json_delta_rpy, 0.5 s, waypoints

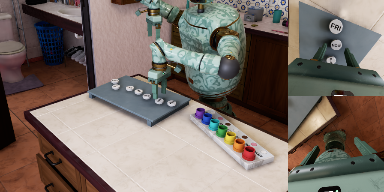R 355 -97 224, 0 0 -100, 0 -100 0, 110. L 482 303 82, -1 0 -100, 84 55 -1, 56. Base. Camera 974 1478 701, -30 -84 -44, -94 34 -1

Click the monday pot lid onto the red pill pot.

{"right": {"position": {"x": -0.1, "y": 0.0, "z": 0.0}}, "left": {"position": {"x": 0.5, "y": 0.2, "z": -32.0}, "rotation": {"roll": -0.1, "pitch": -0.1, "yaw": 0.0}}, "base": {"forward": 0.0, "left": 0.2, "turn_left": 0.0}}
